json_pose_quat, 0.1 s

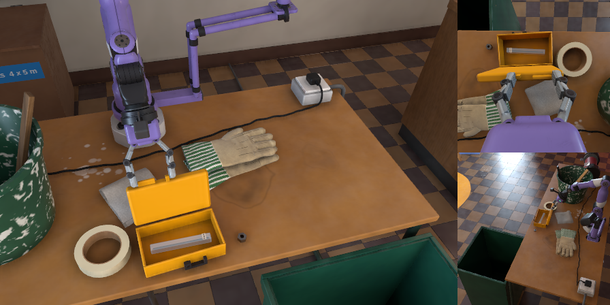R 331 15 151, 52 4 -86, 7 -100 0, 64. Camera 866 20 724, -69 20 -70, 26 96 1
{"arm": {"position": [0.331, 0.015, 0.151], "rotation": [0.011, -0.963, -0.034, -0.269], "gripper": 0.064}}

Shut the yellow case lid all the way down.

{"arm": {"position": [0.350, 0.016, 0.152], "rotation": [0.008, -0.969, -0.039, -0.245], "gripper": 0.060}}
